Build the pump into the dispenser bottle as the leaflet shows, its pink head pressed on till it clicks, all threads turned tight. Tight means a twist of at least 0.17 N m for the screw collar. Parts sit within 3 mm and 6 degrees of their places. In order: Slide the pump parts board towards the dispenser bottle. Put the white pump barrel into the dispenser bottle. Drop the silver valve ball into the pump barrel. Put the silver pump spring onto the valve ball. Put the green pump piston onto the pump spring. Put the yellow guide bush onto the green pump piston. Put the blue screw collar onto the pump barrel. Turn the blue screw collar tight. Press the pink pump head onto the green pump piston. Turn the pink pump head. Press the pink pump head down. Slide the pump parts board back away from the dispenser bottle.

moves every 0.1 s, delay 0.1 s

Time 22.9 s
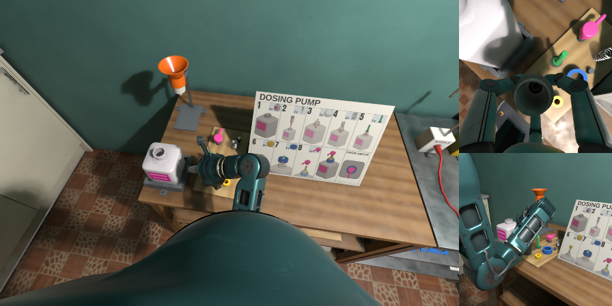C558 R479663334469587538595529510037t500473652i522513652m475514651e503646256 E508558

R484500507501495501500i480482486m515489494 B489500475
R484500506502495501500i480482486m515489494 B490500475
R484500506502495501500t501519492i480481486m515489494 B490500476
R484500506501495501500i480481486m515489494 B490500477
R484500505501496501500i480481486m515489494 B490500478
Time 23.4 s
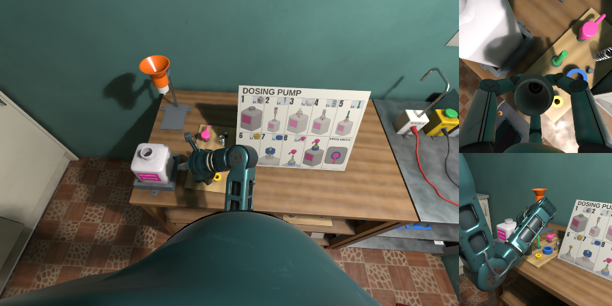C558 R471663337466587535594529519037t500473652i522513652m475514651e502646261 E508558

R485500504501496501500i480481486m515489494 B491500479
R485500503501496501500i480481486m515489494 B492500480
R485500503501496501500t501518492i480481486m514489494 B493500483
R486500502501496502500i480481486m514489494 B494500485
R487499501501496502500t501519492i480481486m514489495 B494500487
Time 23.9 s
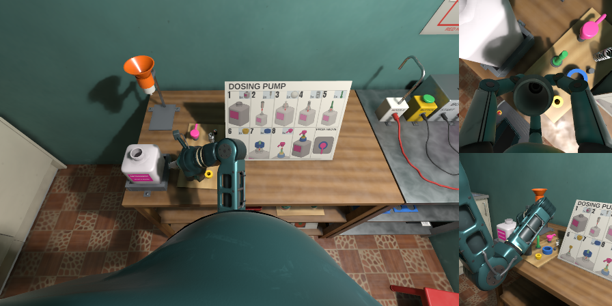C558 R463663339464588532592529526037t500473652i522513652m475514651e500645265 E508558

R488499500501497501500i480481486m514489495 B495500488
R489500500502497501500i480481486m514489495 B496500490
R490500500i480481486m514489495 B497500493
R492500500501498502500i480481486m514489495 B498500495
R493500499i480481486m514489495
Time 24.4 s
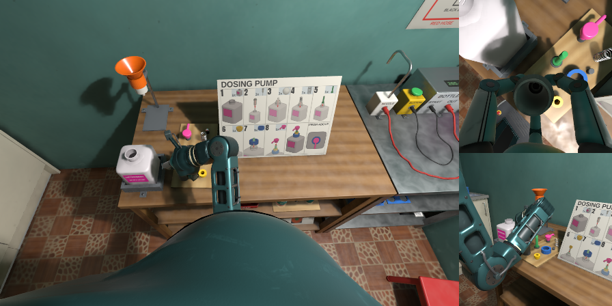C558 R457663339462587530591529530037t500474652i522513652m475514651e499644267 E508558

R494500498501498501500i480481486m514489495
R495500498t501518492i480481486m514489495
Ri480481486m514489495
Rt501519492i480481486m514489495
Rt501519492i480481486m514489495
